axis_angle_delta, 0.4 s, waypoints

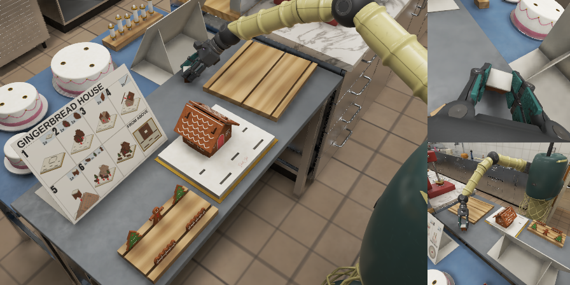R 1069 -90 40, 43 57 -70, 80 -61 0, 41. Camera 65 692 1082, 48 -44 -76, -68 -73 -1

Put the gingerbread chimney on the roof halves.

position: -9.1 5.5 9.7; rotation: -0.01 0.00 -1.00 13.5; gripper: 4.0
